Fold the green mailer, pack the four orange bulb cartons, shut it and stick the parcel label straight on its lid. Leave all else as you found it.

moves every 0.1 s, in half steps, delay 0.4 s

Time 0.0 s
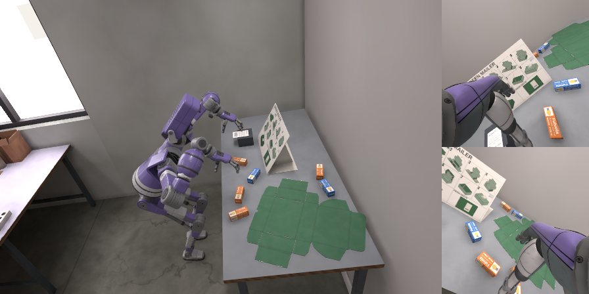C535 R463747543500600500600500494096t515488623i521606624m504606625r487607622e399737492 L474745634500600500400500506096t515512623i521394624m504394625r487393622e439721707

hold
R500496500 L500496500
R500488500e507498502 L500488500e509504495
R498476501e510492502 L497476500e512500493
R498466501e510482502 L499466498e512492493
R500456500e508472504 L500456500e508480491
R499448498e512468506 L500448500e507476489
R500452500e511470507 L500452500e505476491
R500460500499500498500e508474504 L500460500e502476493
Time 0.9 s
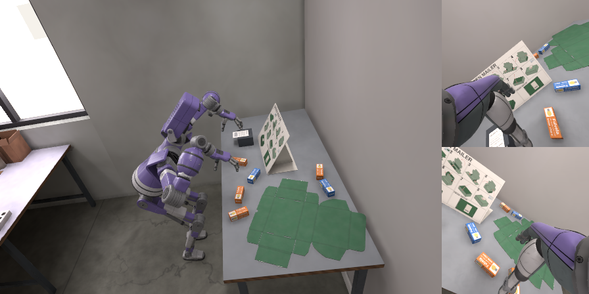C535 R463743543500600500600500495096t515488623i521606624m504606625r487607622e401735493 L474741634500600500400500506096t515512623i521394624m504394625r487393622e441720706

R500468500e503474503 L500468500e502478496
R500470500e501474502 L500470500500500497500e500476497
R500462500e503468503 L500462500e500472497
R500456500e505464503 L500456500e501468494
R500454500e504462505 L500454500e502466493
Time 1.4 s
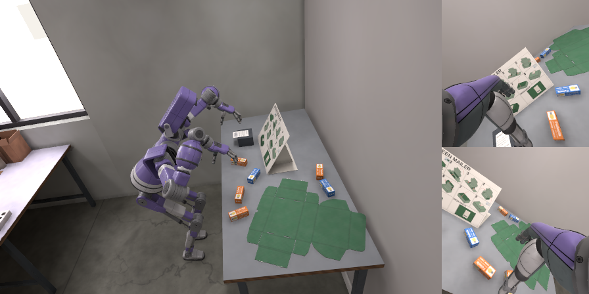C535 R463732543501600500600499494096t515488623i521606624m504606625r487607622e403728494 L474729634500600500400500506096t515512623i521394624m504394625r487393622e442714704

R500454500e503460503 L500454500e501464494
R500452500e501458504 L500454500e499462496
R500450500e504458505 L500450500e498460494
R500458500e501462504 L500456500e498464494
R500466500e498470501 L500466500e499472496
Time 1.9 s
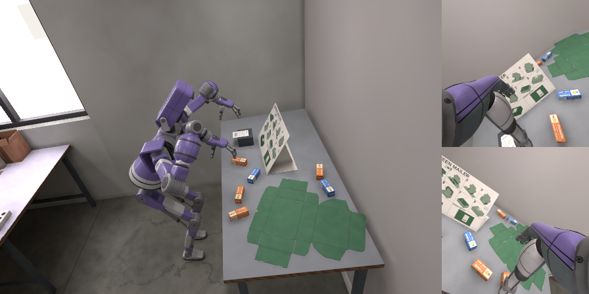C535 R463720542501600500600499494096t515488623i521606624m504606625r487607622e404718495 L474718634501600500400501506096t515512623i521394624m504394625r487393622e442706702

R500464500e498468501 L500464500e499470496
R500452500e501460504 L500452500e498462494
R500452500e498456504 L498452501e496462495
R498454501e495456504 L497454500e497464493
R500460500e494460502 L500460500e496466495
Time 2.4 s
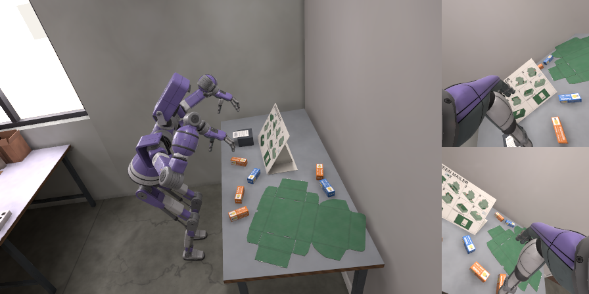C535 R463709542501600500600499494096t515488623i521606624m504606625r487607622e405709496 L474707634501600500400501506096t515512623i521394624m504394625r487393622e442697701

R500462500e495462504 L502462499e495468494
R503466500e491464502 L502468499e493470495
R503476500e488466502 L502476499e493478498
R503490500501500502500 L503490500500500503500e498492494
R502502499 L503502500e503508495
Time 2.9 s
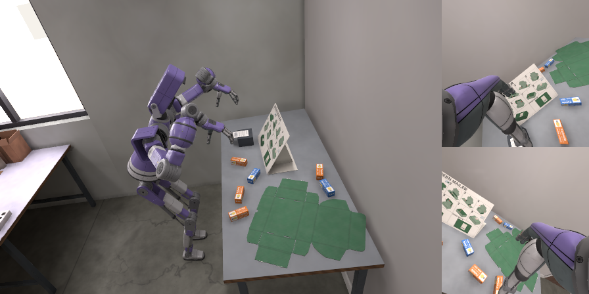C535 R463698542501600500600499494096t515488623i521606624m504606625r487607622e404698497 L474696634501600500400501506096t515512623i521394624m504394625r487393622e441688700

Le503508497
R500498500
hold
hold
hold
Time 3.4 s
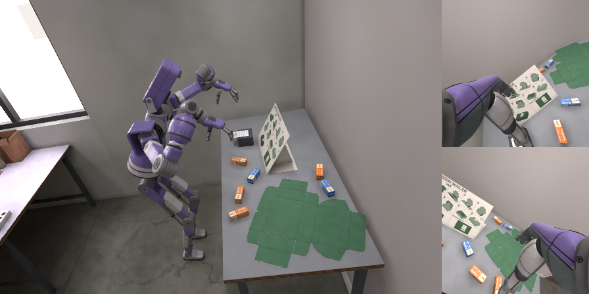C535 R464696542500600500600500494096t515488623i521606624m504606625r487607622e402694497 L474694634499600500400499506096t515512623i521394624m504394625r487393622e441686699

B502497499
B505493498
B508489498
B511484497
B513480496
B515477495
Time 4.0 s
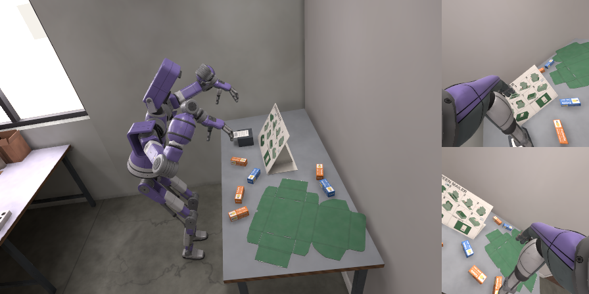C535 R464695542500600500600500494096t515488623i521606624m504606625r487607622e403693496 L474693634500600500400500506096t515512623i521394624m504394625r487393622e441686697

B517474494
B520471493
B522468493
B524465493
B525463492
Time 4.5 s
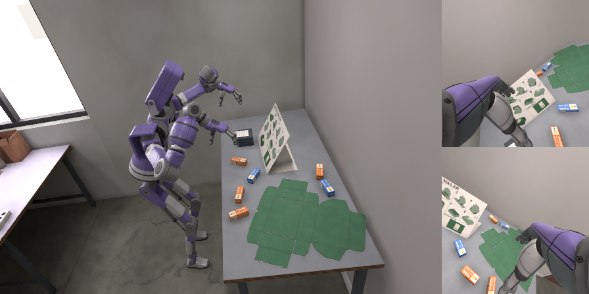C535 R468695531500600500600500493096t515488623i521606624m504606625r487607622e407693484 L480693622500600500400500507096t515512623i521394624m504394625r487393622e449686685

B526461491
B527459491
B527459492
B528459491
B527460491
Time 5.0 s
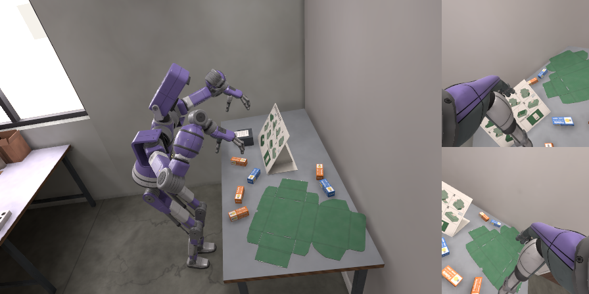C535 R477695510500600500600500490096t515488623i521606624m504606625r487607622e414693464 L491693601500600500400500510096t515512623i521394624m504394625r487393622e462686664

B527460491
B526461492
B525463492
B523465492
B522467493
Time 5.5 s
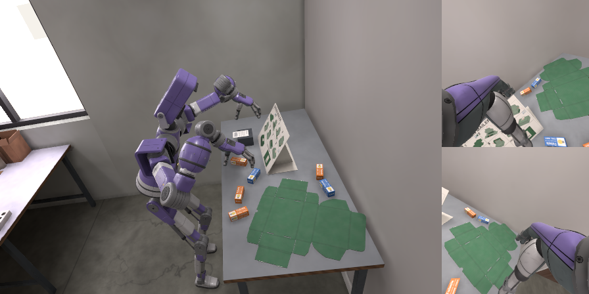C535 R486695484500600500599500487096t515488623i521606624m504606625r487607622e422693441 L503693575500600500401500513096t515512623i521394624m504394625r487393622e476686639

B520470494
B518473494
B517475494
B514480496
B512483497
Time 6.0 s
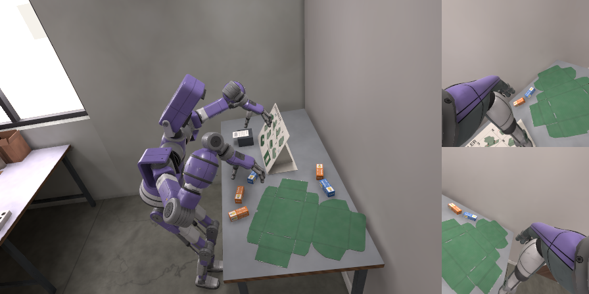C535 R494695461500600500599500484096t515488623i521606624m504606625r487607622e428693420 L513693551500600500401500516096t515512623i521394624m504394625r487393622e487686617

B508488497
B505492498
B503496499
hold
hold
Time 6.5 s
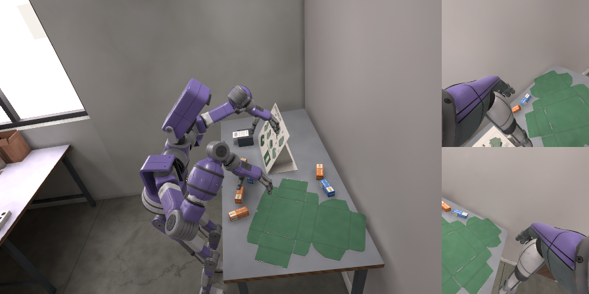C535 R498695447500600500599500483096t515488623i521606624m504606625r487607622e432693409 L519693537500600500402500517096t515512623i521394624m504394625r487393622e494686604

hold
hold
hold
hold
hold
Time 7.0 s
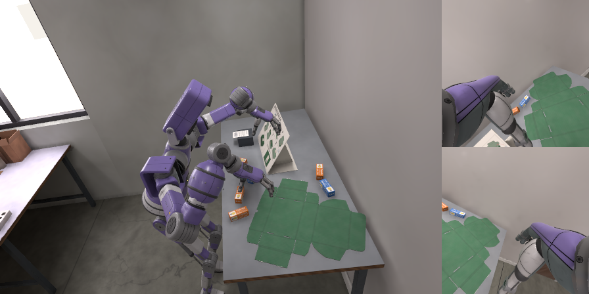C535 R498695445500600500598500482096t515488623i521606624m504606625r487607622e432693408 L520693535500600500402500518096t515512623i521394624m504394625r487393622e494686603

hold
L503504497500502500500
L511514494500508503500
L520530489498514504500e506536498
L529544484497520505500e508552494
L538560480495526507500e506566495
L545574479495532507500e503576495
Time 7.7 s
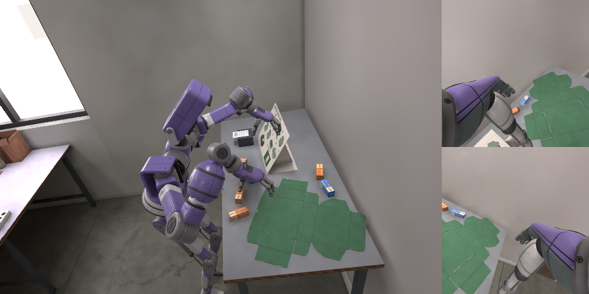C535 R498695445500600500598500482096t515488623i521606624m504606625r487607622e432693408 L520694535500600500402500519096t515512623i521394624m504394625r487393622e494687603

L549590481494534505500e499590496
L553602485494534502500e492598496
L552612491493532498500e483600498
L550626498495530497500e473604501
L545636507496528495500e466604502
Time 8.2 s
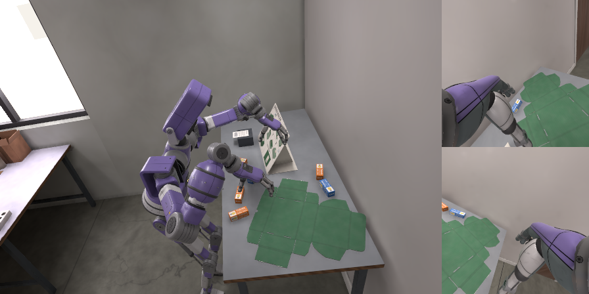C535 R498695445500600500598500482096t515488623i521606624m504606625r487607622e432693408 L529708530494600497408495540096t515512623i521394624m504394625r487393622e496704602

L538638515499524493500e458600503
L530640522501522492500e453594505
L521632526502518490500e450580505
L514622530505516491500e451568506
L507602528505512491500e457554504
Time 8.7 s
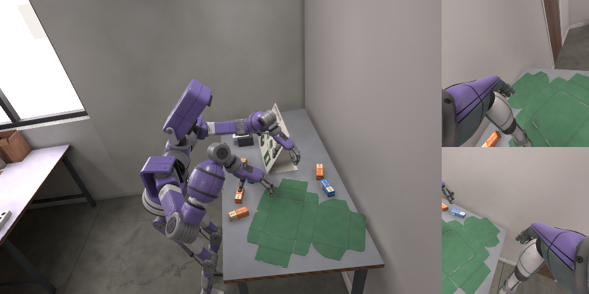C535 R498695445500600500598500482096t515488623i521606624m504606625r487607622e432693408 L541739529494600495423499563096t515512623i521394624m504394625r487393622e489730601

L501582523505508493500e465542505
L500558518503506495500e474528503
L499534511503504497500
L499512506
hold
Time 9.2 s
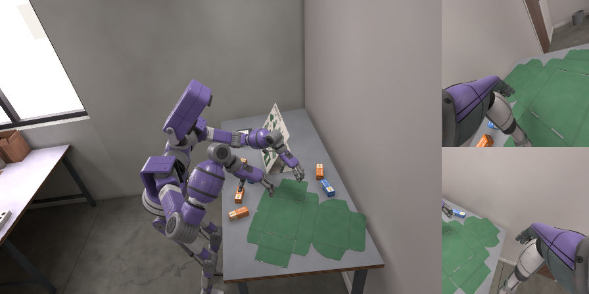C535 R498695445500600500598500482096t515488623i521606624m504606625r487607622e432693408 L546770536501600498432502574096t515512623i521394624m504394625r487393622e477746603

hold
hold
hold
R499504506504500502500
R500510516511500504500
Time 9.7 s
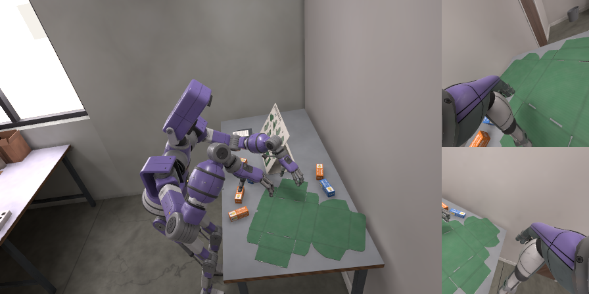C535 R498695445500600500598500482096t515488623i521606624m504606625r487607622e432693408 L546776539502600500434502575096t515512623i521394624m504394625r487393622e475748603

R499514527519498505500
R498518538526498507500e492504496
R495522548534500511500e488504494
R490522557543502514500
R486520565552502520500
R483516574560506523500e489516496
R478508577566510531500e485512494
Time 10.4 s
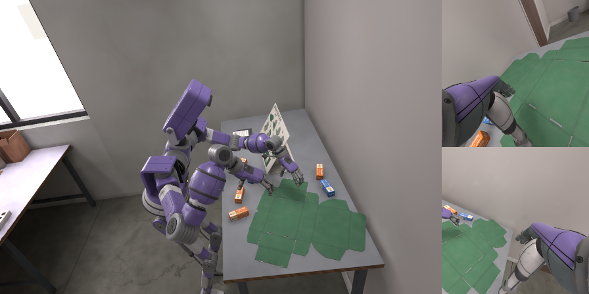C535 R498698452496599515598507484096t515488623i521606624m504606625r487607622e431694407 L546776539502600500434502575096t515512623i521394624m504394625r487393622e475748603

R474498583574514540500e485514494
R475484580580518548500e486516496
R478468575585522557500e483516495 L502498499
R485454561588526567500e481516495
R498442545590530576500e481518495
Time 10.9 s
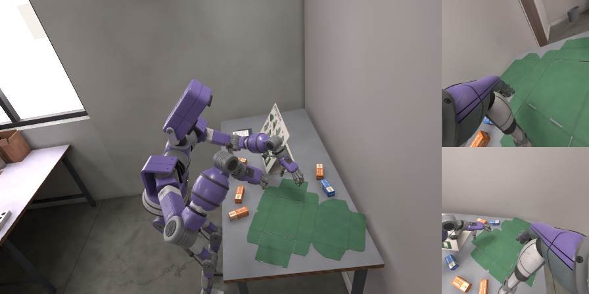C535 R493701472479576561593534489096t515488623i521606624m504606625r487607622e429698406 L546776539502600500434502575096t515512623i521394624m504394625r487393622e475749603

R513436528592534588500e477518493
R531434506592534598500e478516495
R549442484592534603500e479516496
R567456461592534610500e476516496
R580478443595532616500e476514496
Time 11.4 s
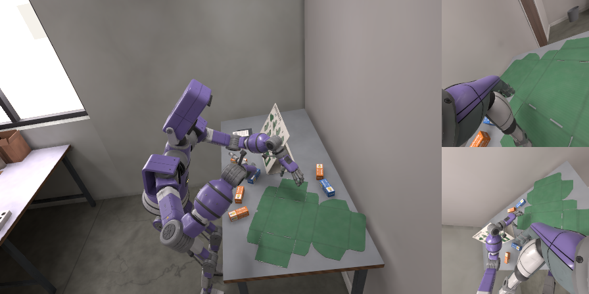C535 R489688490478496597559579517096t515488623i521606624m504606625r487607622e424702405 L546776538502600500434502575096t515512623i521394624m504394625r487393622e475749603

R590502427594530619500e476512496
R591536416593528620500e477510498
R588564408594526622500e477508498
R576592410593526618500e477508498
R561614414592526613500e477508498
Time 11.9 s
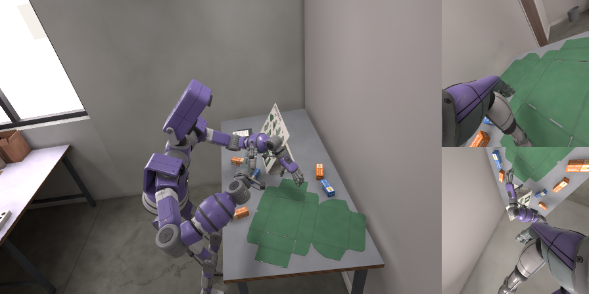C535 R507674481545434560494565576096t515488623i521606624m504606625r487607622e419706404 L546776538502600500434502575096t515512623i521394624m504394625r487393622e475749603

R542630422591526612500
R521642431587528607500
R500650440581530602500
R477656446574534600500
R454654450564536595500
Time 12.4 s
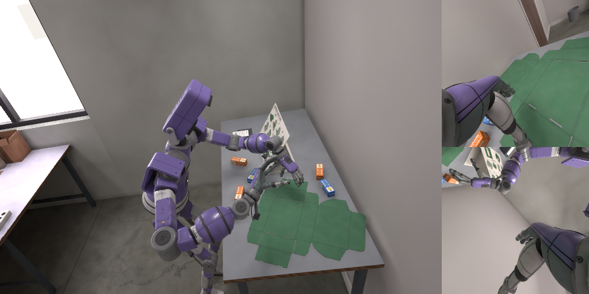C535 R529697456600492504494473596096t515488623i521606624m504606625r487607622e413708404 L546776538502600500434502575096t515512623i521394624m504394625r487393622e475748603

R436644457549536586500
R425628458535534577500
R423604465522530565500
R424584469514524555500
R434562476510518544500
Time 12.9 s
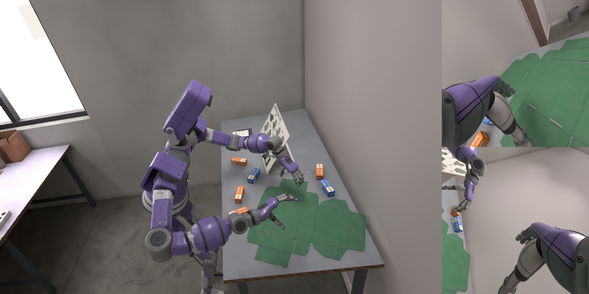C535 R523740441568573501561442555096t515488623i521606624m504606625r487607622e406706403 L546776538502600500434502575096t515512623i521394624m504394625r487393622e475748603

R446544482505514532500
R460532486503510523500
R475518492501506514500
hold
hold
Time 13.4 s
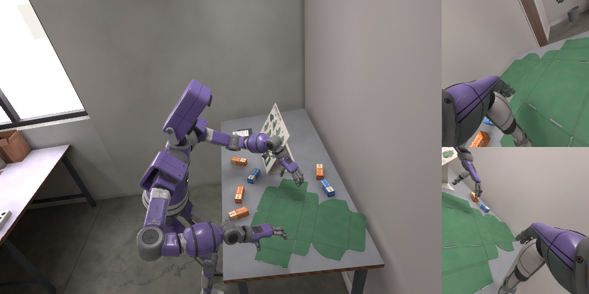C535 R503764434525597505592475529096t515488623i521606624m504606625r487607622e400702403 L546776538502600500434502575096t515512623i521394624m504394625r487393622e475748603

R500500500
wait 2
R503500503498500501500
R507502512497496500500
R516506526496492501500
R526508538493488501500
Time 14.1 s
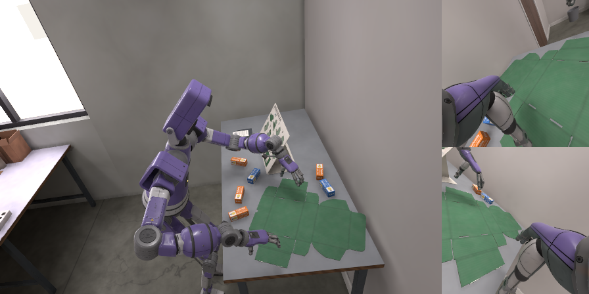C535 R498767432517598505595482526096t515488623i521606624m504606625r487607622e399702403 L546776538502600500434502575096t515512623i521394624m504394625r487393622e475748603

R533508550492484499500e543550506
R538508559490482498500e546560509
R540510568489484499500e554570515
R547502573488486494500e559576524
R547498573489488493500e556586534
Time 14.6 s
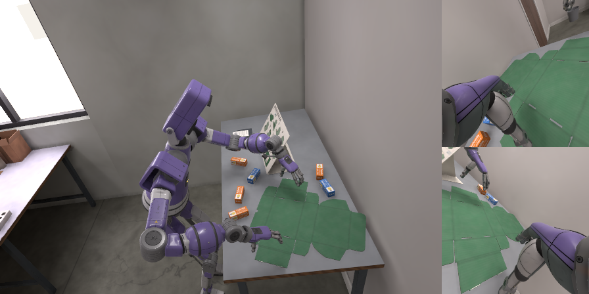C535 R503768439516599501593484534096t515488623i521606624m504606625r487607622e405708403 L546776538502600500434502575096t515512623i521394624m504394625r487393622e475748603

R546496569489494493500e555594545
R542496558492502494500e550596555
R539492551496508495500e543598566
R530494540499514498500e535598575
R520498525501520502500e526592579
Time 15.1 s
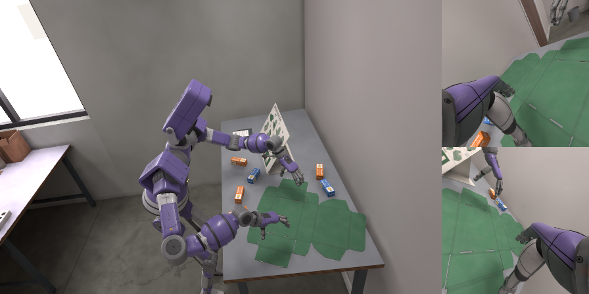C535 R514769457520598494588485546096t515488623i521606624m504606625r487607622e420729410 L546776538502600500434502575096t515512623i521394624m504394625r487393622e475748603

R510506515504524505500e518586586
R501512504506526508500e510574585
R492516499509528511500e504564584
R485524497509528514500e500554580
R481526495507524515500e498542571
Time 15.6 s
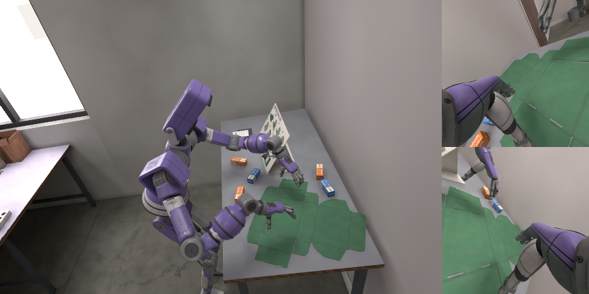C535 R521769465519598491593485533096t515488623i521606624m504606625r487607622e428753430 L546776538502600500434502575096t515512623i521394624m504394625r487393622e475749603

R481524495507520515500e498532558
R482522497507516512500e497524547
R487516497505510509500e498514530
R493506498e499506514
hold
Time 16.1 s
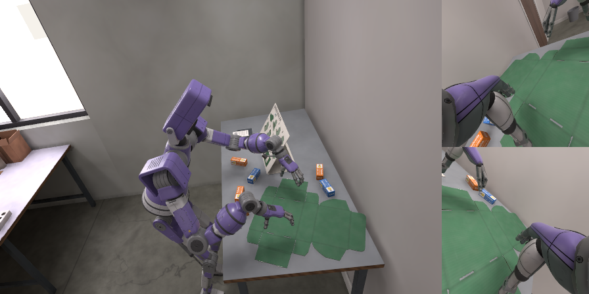C535 R517774465506600496599494511096t515488623i521606624m504606625r487607622e428765449 L546776538502600500434502575096t515512623i521394624m504394625r487393622e475748603

hold
hold
R500542500500502500500 L500544500
R500584500 L499584498
R498598501 L497596500
R501572502 L500568500
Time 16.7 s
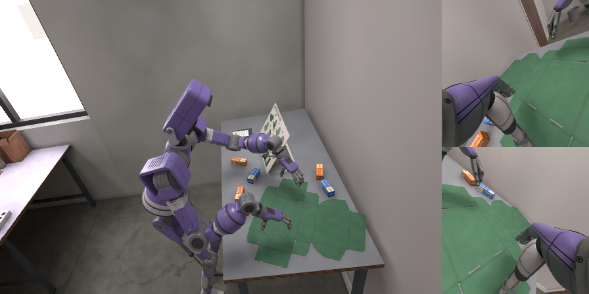C535 R515776465502600498600498506096t515488623i521606624m504606625r487607622e428767453 L546776538502600500434502575096t515512623i521394624m504394625r487393622e475748603

R500542500 L500542500
R500520500 L500520500
L500506500
L500502500
hold
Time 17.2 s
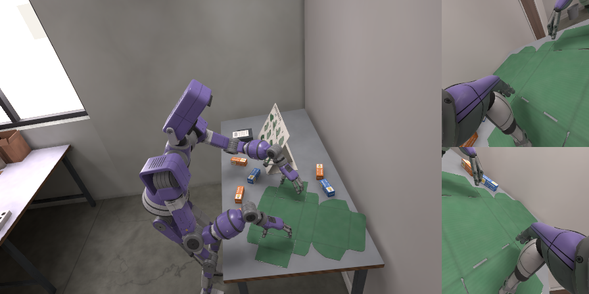C535 R515794465502600498600498505096t515488623i521606624m504606625r487607622e420771455 L546793538502600500434501575096t515512623i521394624m504394625r487393622e471754601

hold
R500514500 L500514500
R500530500 L501530502
R500544503 L498544501
R501542502 L500542500
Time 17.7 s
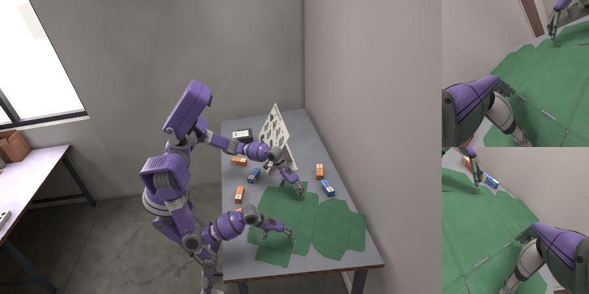C535 R515795465502600498600498505096t515488623i521606624m504606625r487607622e420771455 L546795538502600500434502575096t515512623i521394624m504394625r487393622e471754601

R500532500 L500532500
R500520500 L501520502
hold
R499514498 L500514500
R499514498
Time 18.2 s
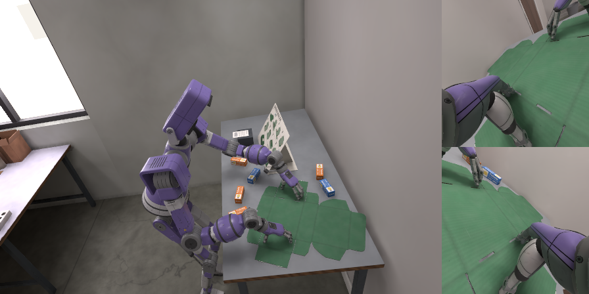C535 R515803465502600498600498505096t515488623i521606624m504606625r487607622e418771457 L546803538503600500434502575096t515512623i521394624m504394625r487393622e469756600

hold
R499514498 L497514500
R500514490500496503500 L491514495503496503500m499498501
R501514479500492503500t501501501 L481514487503492503500t500498501
R501514463500488503500m500501501 L467514475503488503500t502498501
R501514450500484503500t496502501m498501501 L454514465501484504500
R501514445500482503500t494503501 L448514462501482504500t506499501m503502501
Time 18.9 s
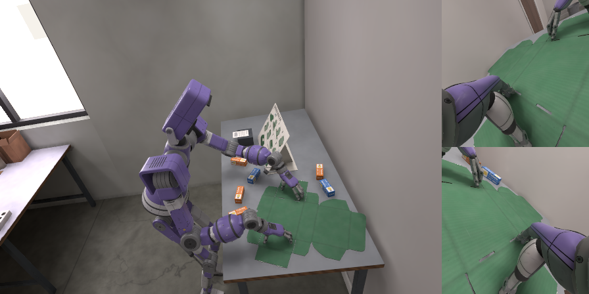C535 R515803465503600498600497506096t516487623i521606624m504606625r487607622e418771456 L546803538504600499433503574096t513513623i521394624m504394625r487393622e469756599

R501514445500482503500t493503501 L448512462501482504500
R501514448500482503500t492503500m498497501 L454512465503482503500t508498501m503504501
R501514453500484503500t492502500 L459512469501484502500t508498501m502505501
R500514462498488501500t492502500 L467512475500488503500m502506501
R499510470498490501500m499495502 L475510482500492503500t507497501
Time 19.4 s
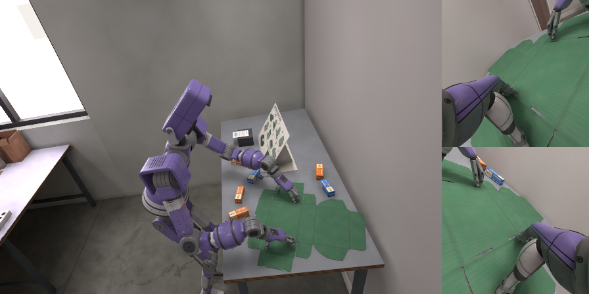C535 R516803455503600499598497519096t519487623i521606624m504609625r487607622e419767447 L536803531504600500424503565096t511513622i521394624m503390625r487393622e462762597

R498500481m499494502 L484498490
R500484490m500493502 L492482496m500506502
R500462497t497502500m500493501 L502458499t503497501m499505501
R505442496t502500500m501498500 L511436501t498500500m499500500
R517440489500502500500t504498500m501502499 L534436503t496501500m499497499
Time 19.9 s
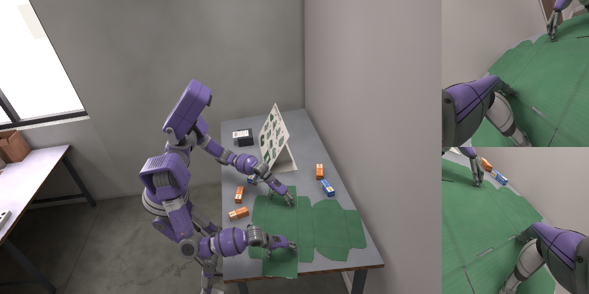C535 R516803447503600499596498529096t513488623i521606624m503609625r487607622e420764441 L529803526503600500418503558096t517513623i521394624m506393625r487393622e458765594

R530450480501504502500t504498500m501503499 L555452507501502502500t496502500
R535462477501504502500 L559468506501504502500t497501500
R534474478500504500500 L551478505500504500500
R518488488m500501500 L529488504
hold
